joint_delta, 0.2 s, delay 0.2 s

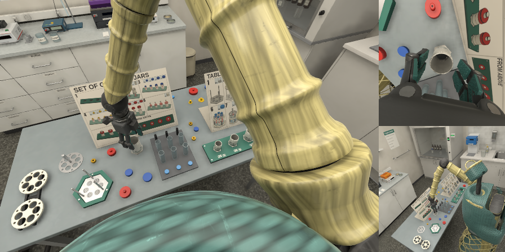R joints 131 -8 29 111 -39 -27 8, 613 68 971, -1 0 -100, 80 -61 0, 68. Torso joints 760. Base. Head -20 51. Camera 122 -26 1602, 59 -21 -78, -34 -94 0

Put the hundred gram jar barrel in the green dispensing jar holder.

R487489490496497516504500 B500500500
